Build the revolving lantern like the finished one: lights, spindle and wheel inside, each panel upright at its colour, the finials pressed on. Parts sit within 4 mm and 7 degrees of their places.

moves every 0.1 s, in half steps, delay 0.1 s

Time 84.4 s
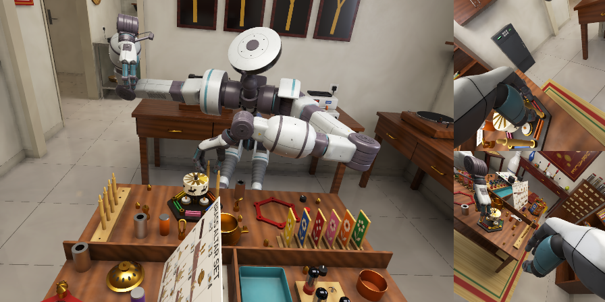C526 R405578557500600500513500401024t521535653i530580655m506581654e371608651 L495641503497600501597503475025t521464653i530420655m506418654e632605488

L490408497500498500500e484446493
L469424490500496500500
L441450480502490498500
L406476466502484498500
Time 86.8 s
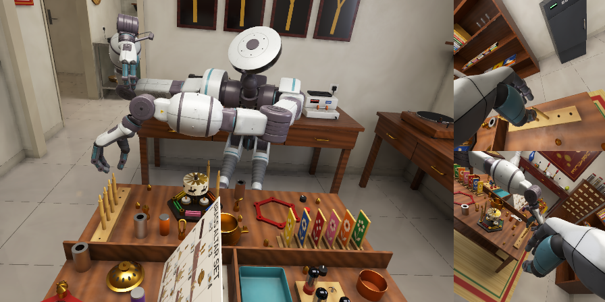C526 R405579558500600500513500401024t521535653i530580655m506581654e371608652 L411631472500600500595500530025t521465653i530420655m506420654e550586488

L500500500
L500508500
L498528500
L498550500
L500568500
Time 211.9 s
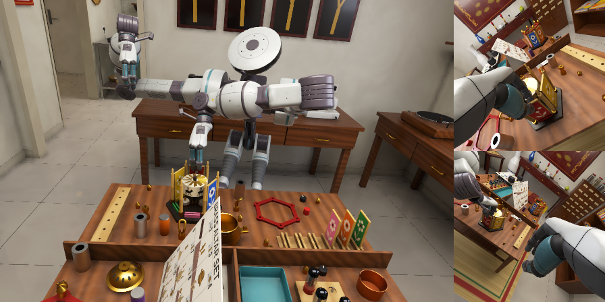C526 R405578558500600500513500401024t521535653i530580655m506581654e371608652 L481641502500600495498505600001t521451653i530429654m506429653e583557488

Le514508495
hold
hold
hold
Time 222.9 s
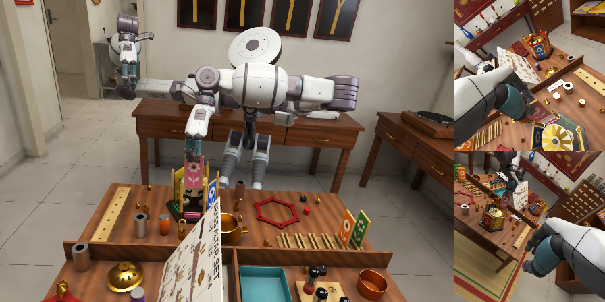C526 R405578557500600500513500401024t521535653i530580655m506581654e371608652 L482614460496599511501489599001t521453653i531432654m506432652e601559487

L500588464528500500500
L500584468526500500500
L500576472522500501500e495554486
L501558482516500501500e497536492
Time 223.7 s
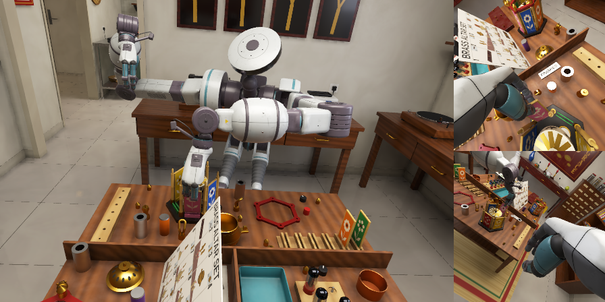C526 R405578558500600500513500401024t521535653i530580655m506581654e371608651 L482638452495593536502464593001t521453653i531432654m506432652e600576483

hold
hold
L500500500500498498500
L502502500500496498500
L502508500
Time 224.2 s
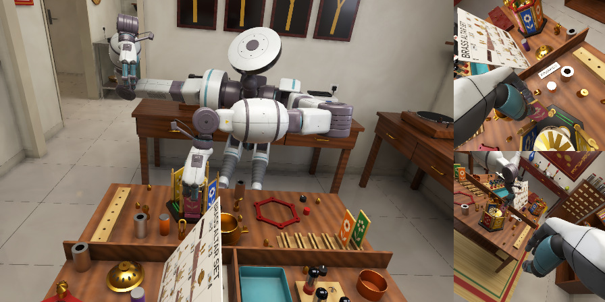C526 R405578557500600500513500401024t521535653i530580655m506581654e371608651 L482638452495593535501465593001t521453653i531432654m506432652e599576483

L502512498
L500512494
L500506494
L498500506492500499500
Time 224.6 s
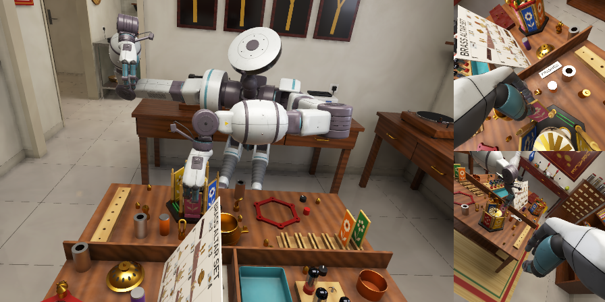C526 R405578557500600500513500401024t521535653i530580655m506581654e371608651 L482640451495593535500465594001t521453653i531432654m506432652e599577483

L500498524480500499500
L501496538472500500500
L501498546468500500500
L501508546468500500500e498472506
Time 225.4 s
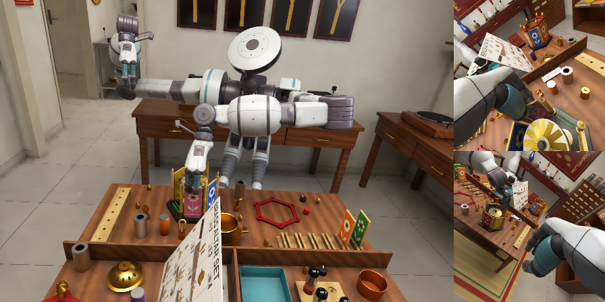C526 R405579558500600500513500401024t521535653i530580655m506581654e371608652 L482641462496600503499497600001t521453653i531432654m506432652e600570484

hold
hold
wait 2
Lt499502499i500497500m500497500
Li499497500m501497500
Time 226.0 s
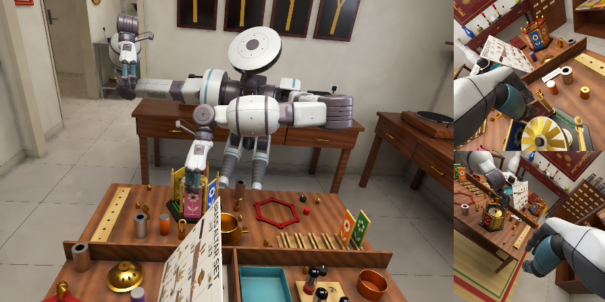C526 R405578558500600500513500401024t521535653i530580655m506581654e371608652 L482641463495600501499499600001t521453653i531432654m506432652e599570484

Lt500502499i499497500m501497500
Lt501503499i499497500m501497499
Lt499506500i500497500m500497499
Lt498505501i500497500m499495501
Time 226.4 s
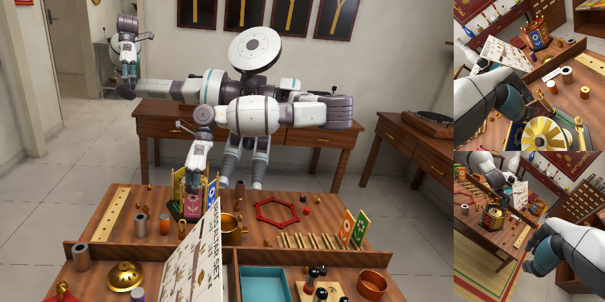C526 R405578557500600500513500401024t521535653i530580655m506581654e371608652 L482641463495600502499498600008t521457652i530427654m507428651e599570484

Li500497500m499495502
Li500496501m499497502
Li500497500
Lt499500500m500499501
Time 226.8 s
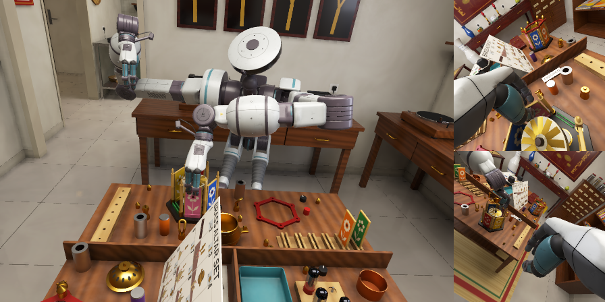C526 R405578557500600500513500401024t521535653i530580655m506581654e371608652 L482641463495600502499498600018t519461653i530423655m506423653e599570484

hold
hold
hold
L500472500t503500500
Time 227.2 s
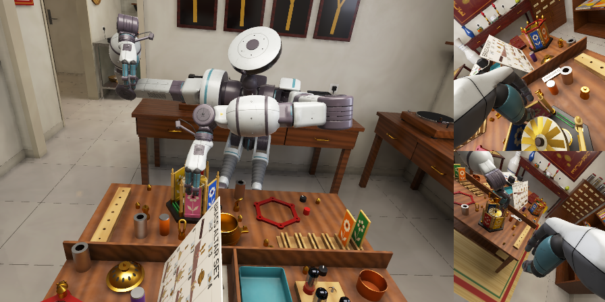C526 R405578558500600500513500401024t521535653i530580655m506581654e371608652 L482641463495600502499498600018t518461653i530422654m506422654e599570484

L500438500e507464510
L500404500i500501500e505446516
L500392502e505444518
L500400500e503452516
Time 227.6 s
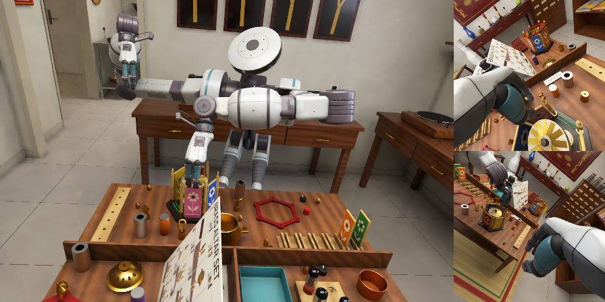C526 R405578557500600500513500401024t521535653i530580655m506581654e371608651 L482628463495600501499499600018t521461653i530423654m506422654e600561487

L500422498
L500458498
L500486500
hold
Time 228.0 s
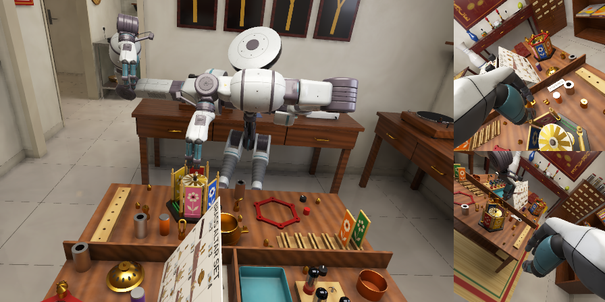C526 R405578558500600500513500401024t521535653i530580655m506581654e371608652 L482614463495600502499498600018t521461653i530423654m506422654e601556488

hold
hold
B500498501
B500496503
B500492505
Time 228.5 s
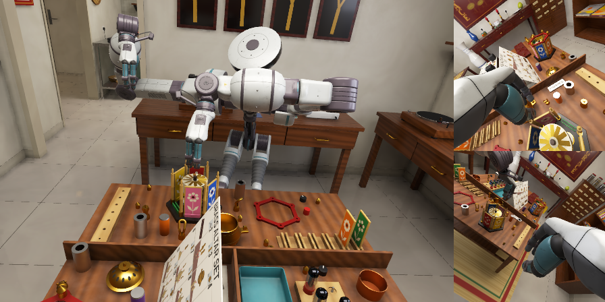C526 R405578557500600500513500401024t521535653i530580655m506581654e371608651 L482614463495600502499498600018t521461653i530423654m506422654e601556489

B500489508
B500485510
B500482512
B500478514
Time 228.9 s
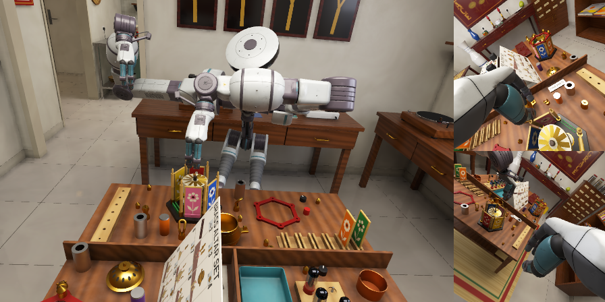C526 R402578555500600500515500401024t521535653i530580655m506581654e365608648 L482614462495600502497498600018t521461653i530423654m506422654e599556491

B500476516
B500473518
B500471520
B501468521
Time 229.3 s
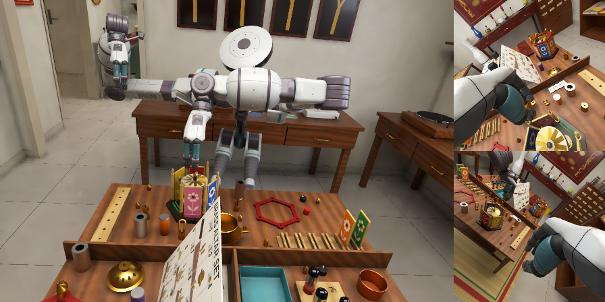C526 R396578551500600500520500402024t521535653i530580655m506581654e354608641 L480614462495600501492498600018t521461653i530423654m506422654e596556496

B501466523
B501464524
B500463525
B500461526
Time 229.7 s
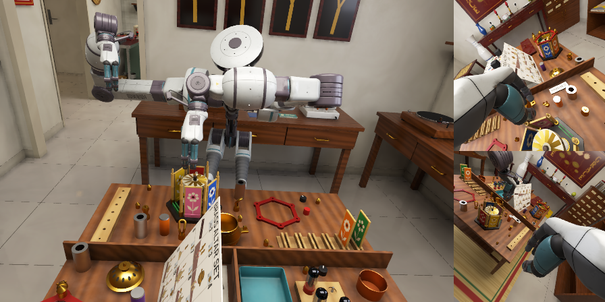C526 R388578543500600500526500404024t521535653i530580655m506581654e340608631 L477615460495600501486498599018t521461653i530423654m506422654e591556503

B500460527
B501459528
B501459528
L500500498 B501458528
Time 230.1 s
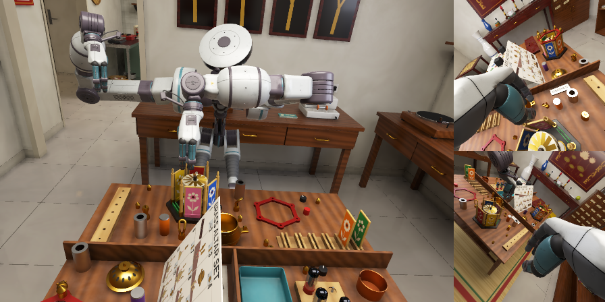C526 R379578535500600500534500406024t521535653i530580655m506581654e325608618 L475614459495600500478498598018t521461653i530423654m506422654e585556510

B501458528
B501458528
B501459528
B500459527
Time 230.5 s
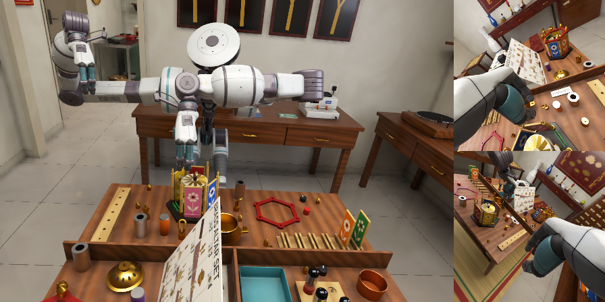C526 R371578525500600500541500409024t521535653i530580655m506581654e310608603 L473614457495600500470498596018t521461653i530423654m506422654e578556516

B500460526
B501462525
B501464524
B501466523
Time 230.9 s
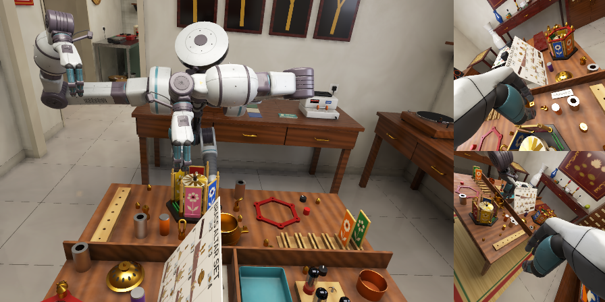C526 R364578515500600500548500412024t521535653i530580655m506581654e297608589 L470614455495600500463498593018t521461653i530423654m506422654e571556522

B500468522
B500470521
B500472519
B500475517
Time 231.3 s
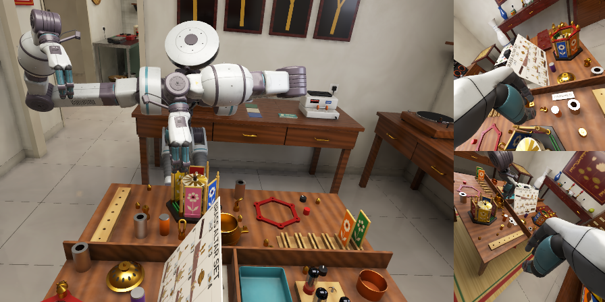C526 R359578507500600500553500415024t521535653i530580655m506581654e288608577 L469614453495600500458498591018t521461653i530423654m506422654e566556526

B500478514
B500481512
B500484511
B500487509
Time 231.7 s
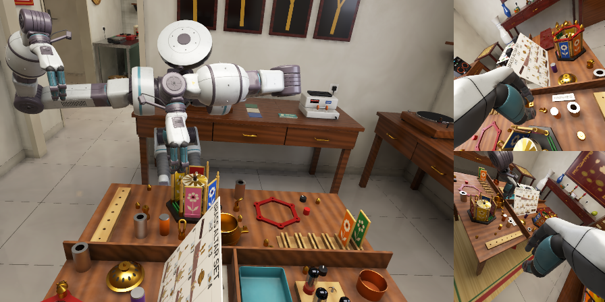C526 R356579501500600500557500417024t521535653i530580655m506581654e283608569 L468614452495600499454498589018t521461653i530423654m506422654e562556529

B500491506
B500494504
hold
hold
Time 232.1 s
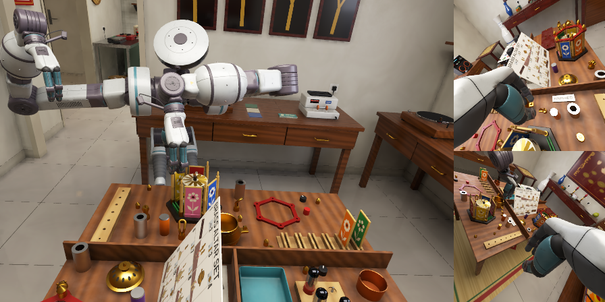C526 R355579499500600500558500418024t521535653i530580655m506581654e281608566 L467614451495600499453498588018t521461653i530423654m506422654e560556529

hold
L528502498500496500500t500501500i500499500
L560504494500492500500
L600508491500488500500e559510536
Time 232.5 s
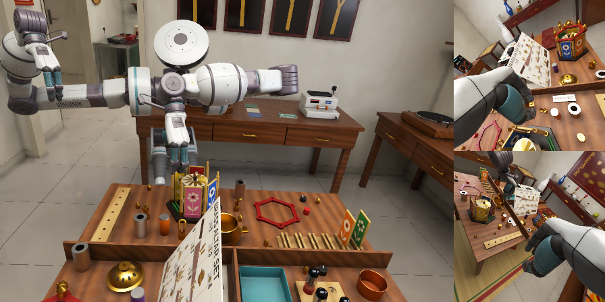C526 R355579499500600500558500418024t521535653i530580655m506581654e281608566 L471615451495600499451499587019t521461653i530423654m506422654e564557531

L624510490500484500500e567510546
L638510489500478500500e574512553
L638510489502476498500e565514550
L637510487502474498500e559516548
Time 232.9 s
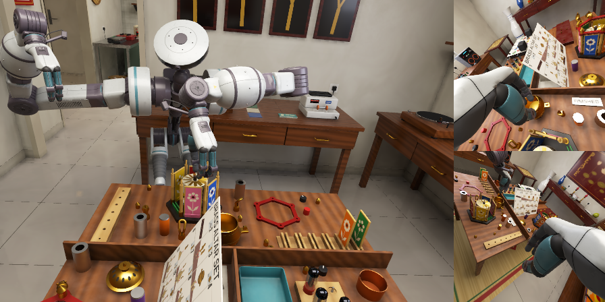C526 R355578499500600500558500419024t521535653i530580655m506581654e281608566 L496616449495600499440498580019t521462653i530422654m506422654e578560542

L637510487502472498500e553518545
L639512487500468498500e547514543
L640510489500468498500e543510543
L640510489502466498500e537512538
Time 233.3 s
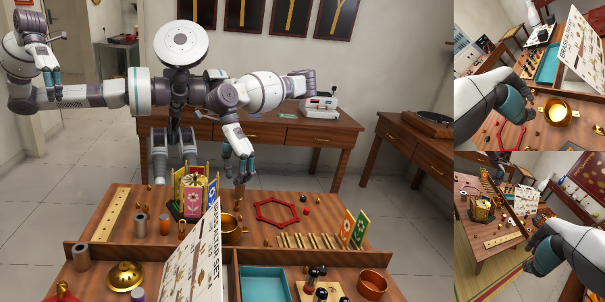C526 R355578499500600500558500418024t521535653i530580655m506581654e281608566 L524619447496600499425498566019t521462653i530422654m506422654e588563551

L639510487502466498500e532516532
L637510487500466496500e526514526
L637510487500466496500e522512523
L638510489502466496500e517514517
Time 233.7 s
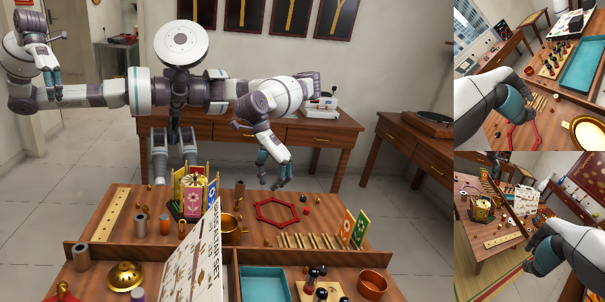C526 R355578499500600500558500418024t521535653i530580655m506581654e281608566 L553621446497600499412498547019t521462653i530422654m506422654e594566558

L637510487502466498500e515514515
L639510487500468498500e511510509
L639510487500468496500e509508509
L639510487500470496500e504512500
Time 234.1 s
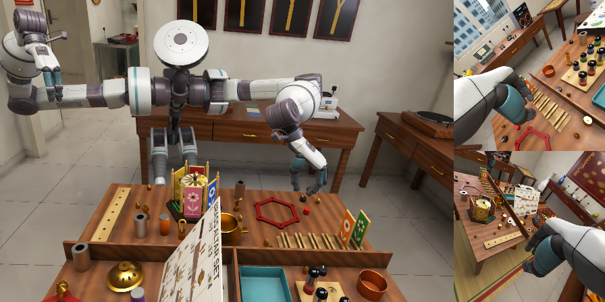C526 R355578499500600500558500418024t521535653i530580655m506581654e281608566 L582623444498600500403498525019t521462653i530422654m506422654e596569560

L637510487500472496500e502514496
L637512487500474498500e499516492
L635510485500476498500e495516488
L625520488500480496500e493520482
